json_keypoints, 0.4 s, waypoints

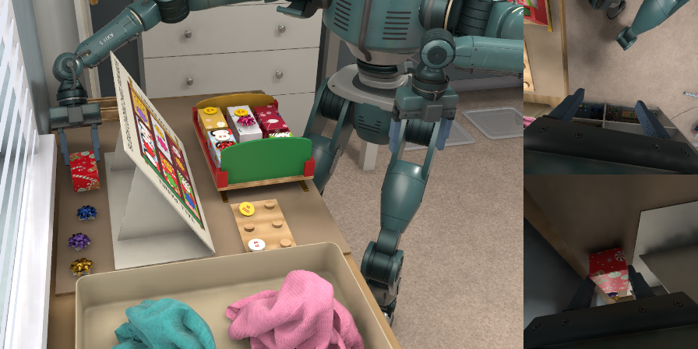R 582 -483 50, 39 43 -81, -74 67 0, 55. L 328 201 181, -1 0 -100, -60 80 0, 90. Base. Camera 1417 414 817, -73 -38 -56, -48 87 4
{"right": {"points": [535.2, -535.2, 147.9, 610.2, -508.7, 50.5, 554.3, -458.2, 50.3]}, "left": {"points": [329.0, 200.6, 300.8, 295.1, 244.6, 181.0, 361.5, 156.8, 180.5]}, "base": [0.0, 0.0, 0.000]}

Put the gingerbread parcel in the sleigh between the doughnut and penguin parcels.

{"right": {"points": [434.0, -618.6, 154.5, 506.7, -590.9, 57.4, 459.0, -545.0, 57.2]}, "left": {"points": [328.8, 200.6, 300.9, 294.9, 244.6, 181.1, 361.3, 156.8, 180.7]}}
